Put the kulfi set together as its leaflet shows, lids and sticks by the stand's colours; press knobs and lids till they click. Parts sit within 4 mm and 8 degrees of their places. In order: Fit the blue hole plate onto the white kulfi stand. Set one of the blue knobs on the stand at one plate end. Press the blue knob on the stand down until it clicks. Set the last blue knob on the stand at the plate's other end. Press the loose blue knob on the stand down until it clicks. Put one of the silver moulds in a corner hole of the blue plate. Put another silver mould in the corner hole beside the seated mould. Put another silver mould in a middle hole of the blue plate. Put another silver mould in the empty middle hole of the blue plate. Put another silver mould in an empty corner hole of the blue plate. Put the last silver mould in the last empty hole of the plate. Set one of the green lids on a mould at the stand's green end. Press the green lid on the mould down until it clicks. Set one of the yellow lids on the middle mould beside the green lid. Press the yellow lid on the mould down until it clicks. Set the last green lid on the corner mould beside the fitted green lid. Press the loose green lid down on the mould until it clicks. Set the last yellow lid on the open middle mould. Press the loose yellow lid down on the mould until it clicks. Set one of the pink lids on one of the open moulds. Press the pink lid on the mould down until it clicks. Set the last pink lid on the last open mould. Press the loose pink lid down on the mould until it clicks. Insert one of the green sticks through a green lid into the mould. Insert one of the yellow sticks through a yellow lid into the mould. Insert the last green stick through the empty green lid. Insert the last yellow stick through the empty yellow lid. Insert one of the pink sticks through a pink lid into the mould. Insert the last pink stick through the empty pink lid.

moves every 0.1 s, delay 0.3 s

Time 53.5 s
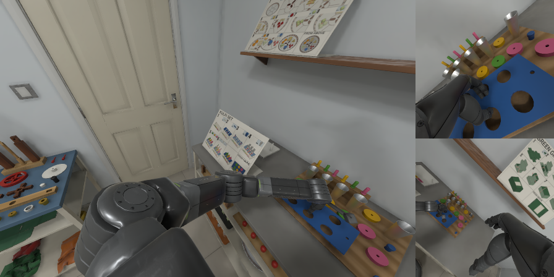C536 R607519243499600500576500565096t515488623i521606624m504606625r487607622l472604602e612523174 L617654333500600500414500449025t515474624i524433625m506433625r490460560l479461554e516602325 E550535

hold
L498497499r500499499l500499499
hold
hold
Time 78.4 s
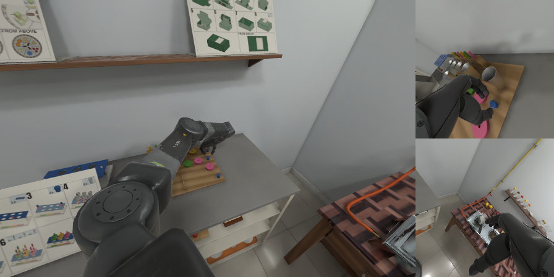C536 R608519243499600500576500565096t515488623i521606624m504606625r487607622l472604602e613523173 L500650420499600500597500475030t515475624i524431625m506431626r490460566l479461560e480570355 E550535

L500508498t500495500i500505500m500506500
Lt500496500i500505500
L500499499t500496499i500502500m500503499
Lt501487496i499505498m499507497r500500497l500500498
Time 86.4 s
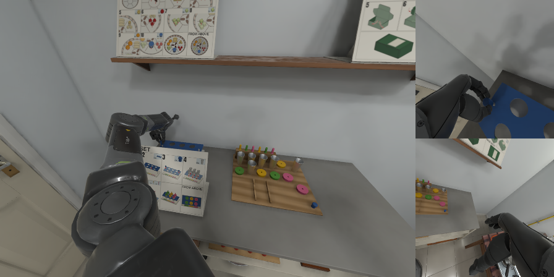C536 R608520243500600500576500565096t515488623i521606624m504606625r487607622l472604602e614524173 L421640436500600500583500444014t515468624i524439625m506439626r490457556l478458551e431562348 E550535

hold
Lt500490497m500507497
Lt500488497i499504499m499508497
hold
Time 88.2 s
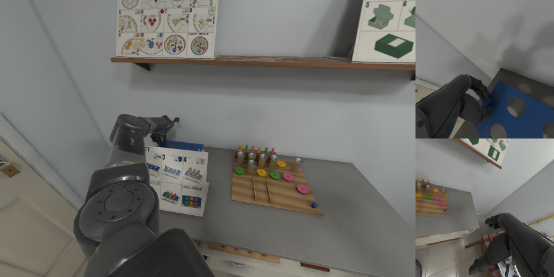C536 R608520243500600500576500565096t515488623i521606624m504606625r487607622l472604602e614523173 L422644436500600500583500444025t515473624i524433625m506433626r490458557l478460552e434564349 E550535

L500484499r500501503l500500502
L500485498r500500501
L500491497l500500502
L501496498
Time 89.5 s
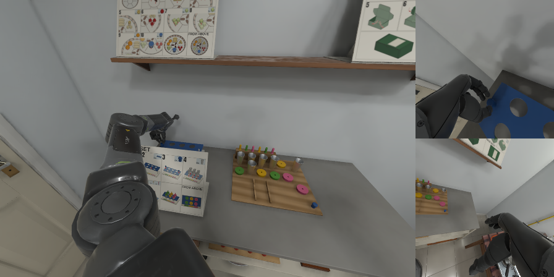C536 R608520243500600500576500565096t515488623i521606624m504606625r487607622l472604602e614524173 L422639436500600500583500444018t515470624i524436625m507438625r490460566l478460559e431562348 E550535

Lt500499500i500501500m499500500
Lt500493498i499503499m500503499r500500499l501500500
Lt500498500i500502500m500501500r500500501
Lt500495499i500502500m500502499r499500500
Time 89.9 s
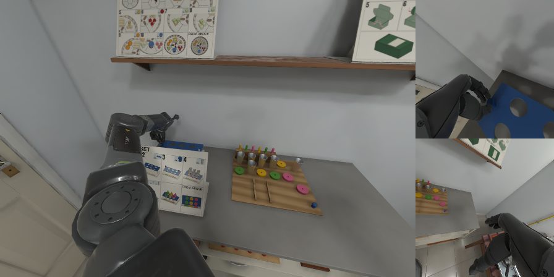C536 R608520243500600500576500565096t515488623i521606624m504606625r487607622l472604602e614524173 L422639436500600500583500444008t515465624i524441625m506443625r490460566l478460559e431562348 E550535

Lt501489496i499505498m500505497r500500498l500500498
L500499499t499500500i499500500m500501500r500500501l500501500
L500501499t500497499i500502500m500502500r500500499l500500499
L501504499t500503501i500499501m500499501r500500497l500500498
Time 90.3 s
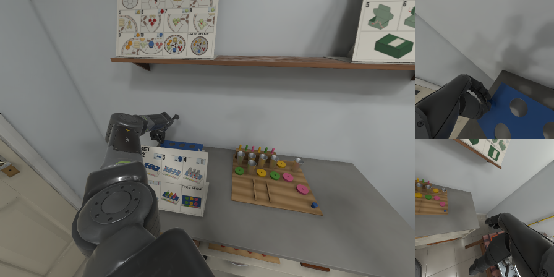C536 R608520243500600500576500565096t515488623i521606624m504606625r487607622l472604602e614524173 L422639436500600500583500444002t515461624i524444625m506445625r490460566l479460559e431562348 E550535

L501508499t500505502i501499501m500498501r500500501l500500501
L501510499r500500502
L501513498
L502514498m500498501
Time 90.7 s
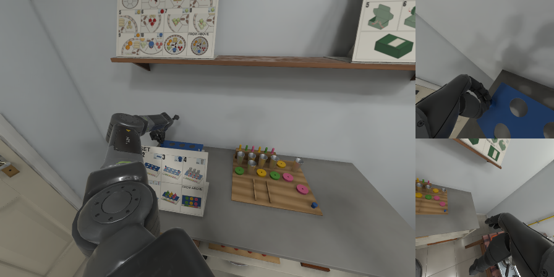C536 R608520243500600500576500565096t515488623i521606624m504606625r487607622l472604602e614524173 L422640436500600500583500444000t515457623i523446625m506447624r490460564l478461558e432563348 E550535

Li500497501
L502514499i500496501m500497501
Lm500497502
Li501496502
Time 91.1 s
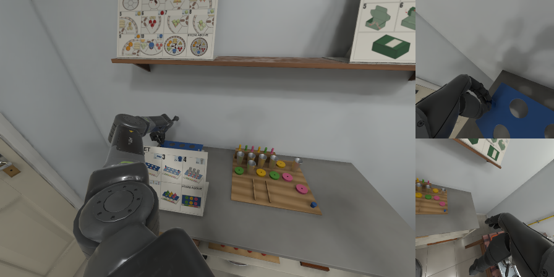C536 R608520243499600501576500565096t515488623i521606624m504606625r487607622l472604602e613524174 L421641438500600502583501444001t515462624i524446625m506446624r490460566l478461559e432564350 E550535

L502511498t500502500i501493503m501494503
L502500498t500503500i501492503m501493503
L503486498498501499500t500504499i501491502m501492502
L508468496499503499500t500507500i500486501m500488501
L518455491500505500500t500511500i500490499m500489499
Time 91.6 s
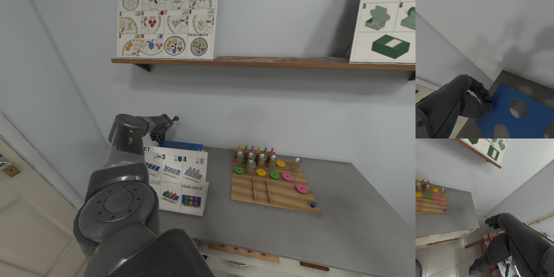C536 R608520243499600501576500565096t515488623i521606624m504606625r487607622l472604602e613524174 L421641437500600502583501444003t515463624i523445625m506444625r490460566l478461559e432564350 E550535

L533457482500509500500i500494499m499494499
L545465476500512500500i500499499
L550473475500514500500
L552477475499514500500
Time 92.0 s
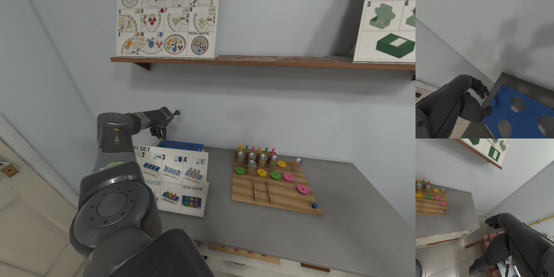C536 R608520243500600500576500565096t515488623i521606624m504606625r487607622l472604602e614523172 L429627432500600500578500438029t515474624i524430626m507430626r490460566l478461559e424559343 E550535

L552480476499513500500
L553481475499513499500
L553483474500513499500
L554485473500513500500
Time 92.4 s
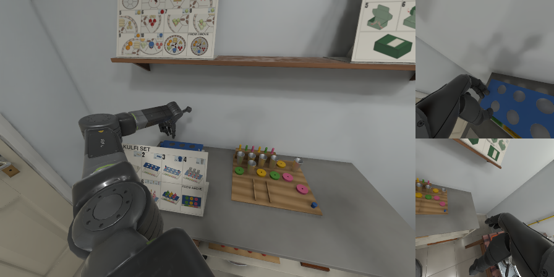C536 R608520243500600500576500565096t515488623i521606624m504606625r487607622l472604602e613524173 L446618425500600500567500426030t515476624i524431625m506430625r490460566l478461559e419559341 E550535

L555487473500514500500
L555490473499515500500
L554492474499515500500
L555494474499515500500e518495511
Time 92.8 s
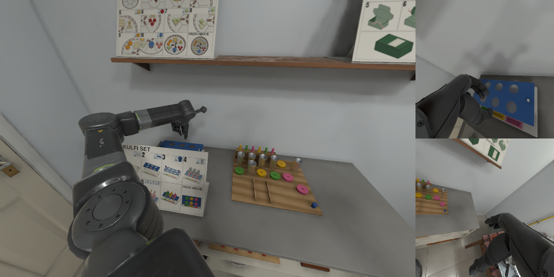C536 R608520243500600500576500565096t515488623i521606624m504606625r487607622l472604602e614523173 L468612414500600501552501415030t515476624i524431625m506430625r490460566l478461559e420558341 E550535

L554496474500515500500e520495511
L554496473500515499500e524494511
L554498473500514500500e526495513
L555498473500514500500e530495514
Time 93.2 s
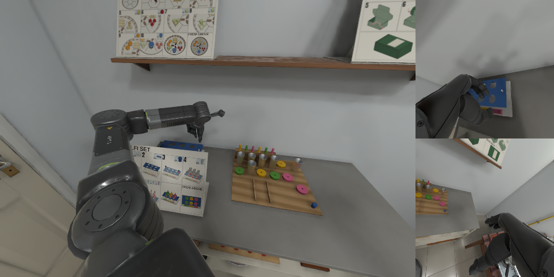C536 R608521243500600500576500565096t515488623i521606624m504606625r487607622l472604602e613524173 L489610404500600500533500406030t515476624i524431625m506430625r490460566l478461559e425558345 E550535

L554499473499514500500e532495513
L554499473499514499500e534496512
L555499473500514499500e536495511
L554499472500514500500
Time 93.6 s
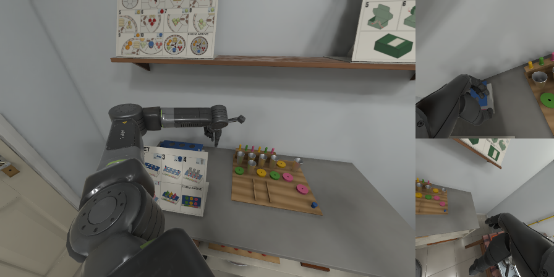C536 R608520243500600500576500565096t515488623i521606624m504606625r487607622l472604602e613523173 L511609394500600500514500401030t515476624i524431625m506430625r490460566l478461559e436555351 E550535

L553499473500514500500
L554499473500514500500
L554500473500514499500e542496504
L553500473500514499500
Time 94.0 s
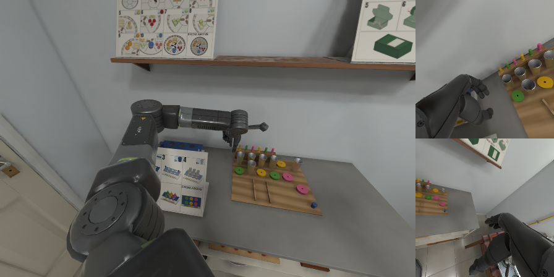C536 R608520243500600500576500565096t515488623i521606624m504606625r487607622l472604602e613523173 L533609383500600500494500400030t515476624i524431625m506430625r490460566l478461559e451553355 E550535

L553501473500515499500
L552505474500515500500
L552507474500516500500e543502495
L552509474500516499500e544502492
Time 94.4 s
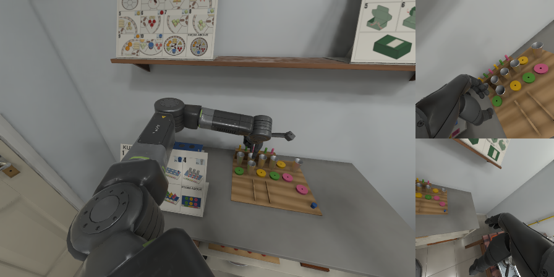C536 R608521243499600500576500565096t515488623i521606624m504606625r487607622l472604602e613524173 L555610373500600500474500403030t515476624i524431625m506430625r490460566l478461559e468553357 E550535

L552511473500515499500
L550515474500513499500
L549518475501513499500
L547522476501513499500
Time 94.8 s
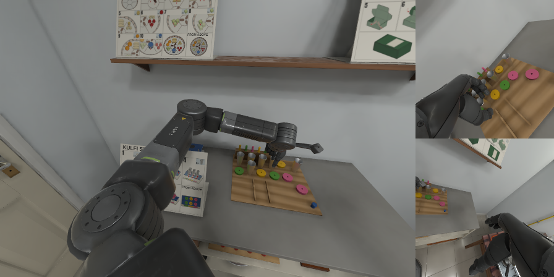C536 R607521243499600500576500565096t515488623i521606624m504606625r487607622l472604602e613523173 L577613363500600499454499411030t515476624i524431625m506430625r490460566l478461559e486553355 E550535

L546526477500513499500e541514480
L545528478500513499500
L544529479500514499500
L543530478500514499500
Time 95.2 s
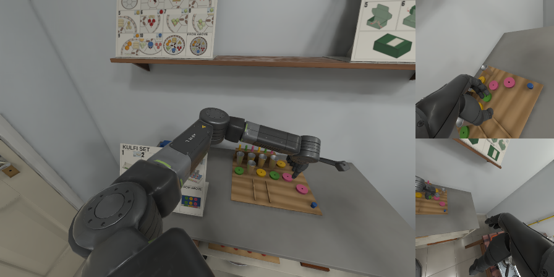C536 R607520243499600500576500565096t515488623i521606624m504606625r487607622l472604602e613523173 L600623352499600499436499423030t515476624i524431625m506430625r490460566l478461559e507560348 E550535

L539529481501513499500
L533527484501512499500
L522525489500508499500
L512521494
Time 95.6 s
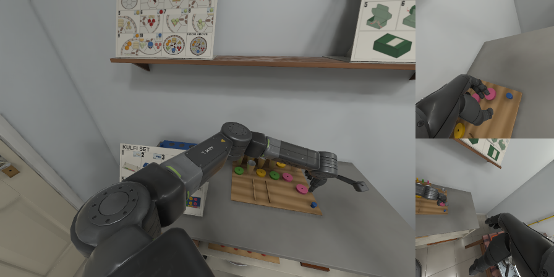C536 R607520243499600500576500565096t515488623i521606624m504606625r487607622l472604602e612523173 L616634344499600499424499435030t515476624i524431625m506430625r490460566l478461559e518566340 E550535

L504515499
L500510501
L499506501
L498504500
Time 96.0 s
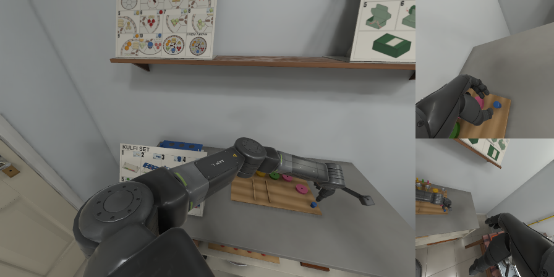C536 R607520243499600500576500565096t515488623i521606624m504606625r487607622l472604602e612523173 L625643340499600499418499442030t515476624i524431625m506430625r490460566l478461559e527574330 E550535

L498502500
hold
hold
hold
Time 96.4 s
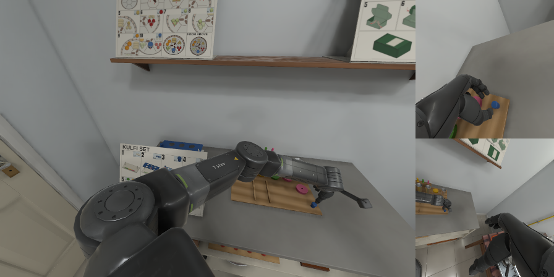C536 R607520243499600500576500565096t515488623i521606624m504606625r487607622l472604602e612523173 L625646340500600499418500442030t515476624i524431625m506430625r490460566l478461559e528576328 E550535

hold
hold
L497499501
L497500502
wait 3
L499507500
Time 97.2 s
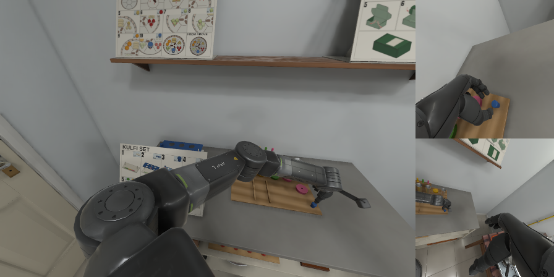C536 R607520243499600500576500565096t515488623i521606624m504606625r487607622l472604602e612523173 L625647341500600499418500442030t515476624i524431625m506430625r490460566l478461559e528576328 E550535

L500516500
L500522500e507511487
L500522500501500499500t500497500i500503500m500503500
L499519500t500495500i500505500m500505500
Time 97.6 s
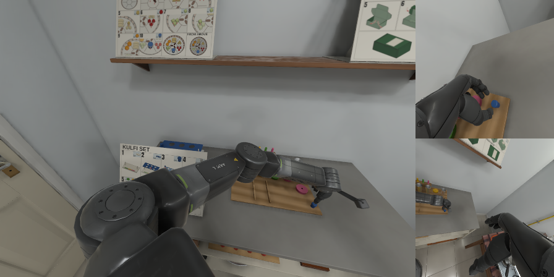C536 R607520243499600500576500565096t515488623i521606624m504606625r487607622l472604602e612523173 L625649341500600499418499442030t515476624i524431625m506430625r490460566l478461559e528577328 E550535

L498515500t500495500i500505500m500505500
L498507501500500500500t500496500i500505500m500505500
Lt500496500i500505500m500505500
Lt500496500
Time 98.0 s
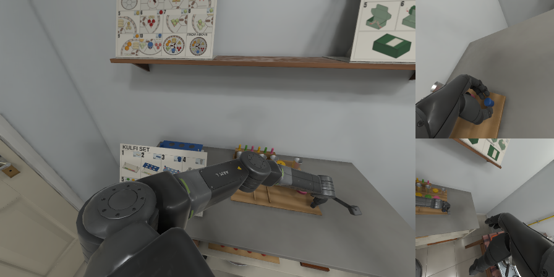C536 R607521243499600500576500565096t515488623i521606624m504606625r487607622l472604602e612523173 L625658341500600500418500442023t515472624i524434625m506434625r490460566l478461559e530582323 E550535

Lt500497499m500502499
Lt501487496i499506498m500506497r500500498l501500498
Lt502479492i498510496m500510495r500500497
Lt502482493i498509496m500508496r500500497l501500497
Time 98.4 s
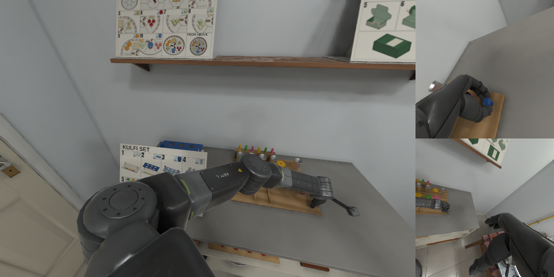C536 R607521243499600500576500565096t515488623i521606624m504606625r487607622l472604602e612523173 L625659341500600500418500442016t515469625i524439626m506438626r490460566l478461559e531583322 E550535

L498492500t502483495i498509497m500509497r500500497
L498480500t502483495i498510497r500500497l501500498
L495465503t502482494m499510496r500500497l500500498
L488454507t502483494m499509496r500500497l500500498
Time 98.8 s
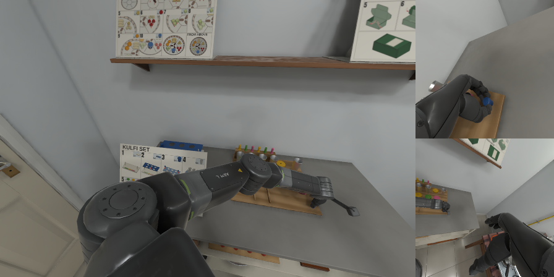C536 R607521243499600500576500565096t515488623i521606624m504606625r487607622l472604602e612523173 L625659341500600500418500442013t515467623i524439625m506439625r490460563l479461557e531583322 E550535

L478453512t501485495i499508497m500508496l500500498e477469535
L468458518t501487496m500507497r500499497l500499498e470470537
L459469524t501488496i499507498m500506497l500499498e462477537
L453481529e455485535
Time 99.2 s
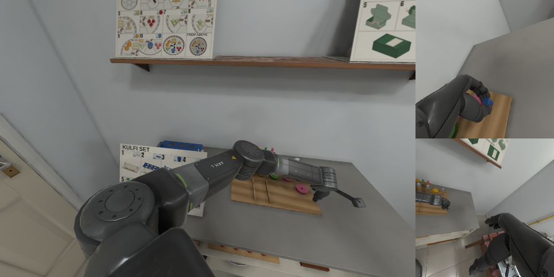C536 R607521243499600500576500565096t515488623i521606624m504606625r487607622l472604602e612523173 L622645343501600500418501442013t515467624i524439625m506439625r490460560l479461554e526577330 E550535

L451491530i498506498r499499499l500499499e454491530
L449494531m500506498e454493526
L449496531r500499499l500499499e452494522
L450497530e453495518
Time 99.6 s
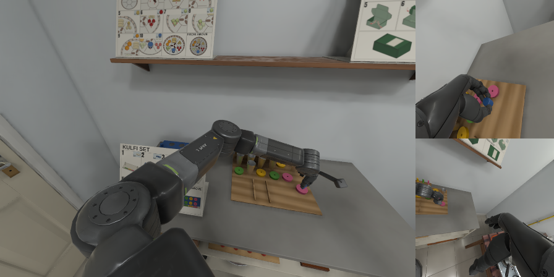C536 R607520243499600500576500565096t515488623i521606624m504606625r487607622l472604602e612523173 L607634352501600500418501442013t515468624i524440625m506439625r490459557l479460552e512567344 E550535

L450498530t501487496i499507498m500507497r500498499e452496515
L450497529e453495511
L449497530e454495509
L450496530
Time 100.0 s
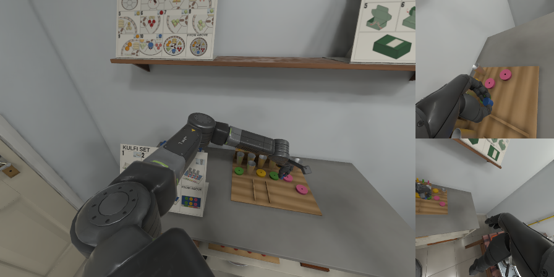C536 R607521243499600500576500565096t515488623i521606624m504606625r487607622l472604602e613524173 L587634364501600500418501442013t515468624i523439625m506439625r490458556l478459551e492565354 E550535

L450498529
L451495530
L451497530e457496497
L451498529e462495496
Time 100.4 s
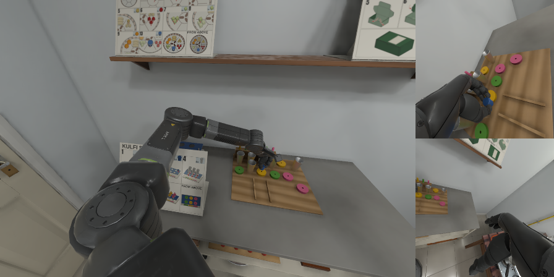C536 R607519243499600500576500565096t515488623i521606624m504606625r487607622l472604602e613523173 L566631376500600500418500442013t515468624i524439625m506439625r490457556l478458551e473561357 E550536

L450496530e462494494
L450497529
L450495530
L450497529
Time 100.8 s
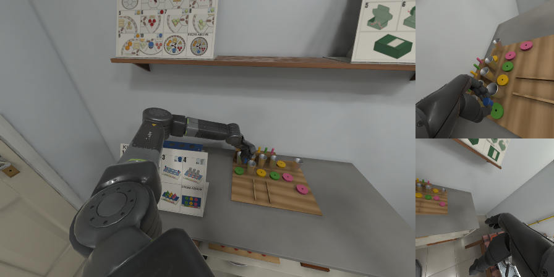C536 R608520243500600500576500565096t515488623i521606624m504606625r487607622l472604602e613523173 L547631388500600500418500442013t515468624i524439625m506439625r490457556l478458551e455561356 E550535

L450497529
L451496529
L451496529
L452497529500499501500
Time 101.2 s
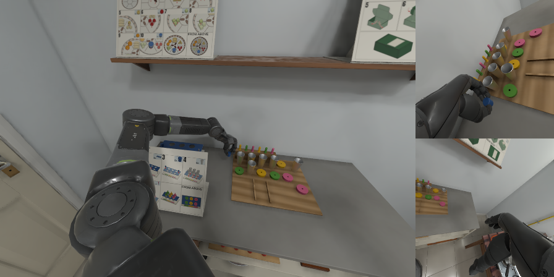C536 R608520243499600500576500565096t515488623i521606624m504606625r487607622l472604602e613524173 L527631400500600500418500442013t515468624i524439625m506439625r490457556l478458551e441560353 E550535

L452496529
L452497529
L454497527
L458499524
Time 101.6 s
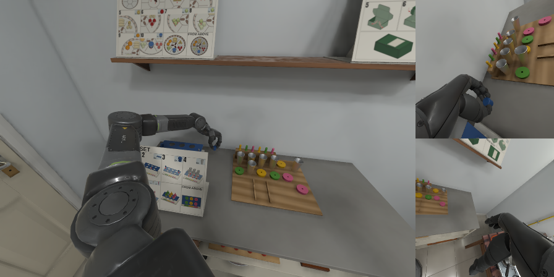C536 R608520243500600500576500565096t515488623i521606624m504606625r487607622l472604602e613523173 L507630412500600499419500442013t515468624i524439625m506439625r490457556l478458551e432560349 E550535

L467502520501500500500
L479508513
L488511506
L495509502
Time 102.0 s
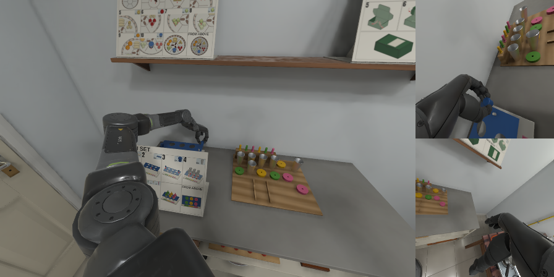C536 R608520243500600500576500565096t515488623i521606624m504606625r487607622l472604602e613523173 L488629423500600499419500442013t515468624i524439625m506439625r490457556l478458551e429561347 E550535

L500506500
L501504499
L500503498
hold
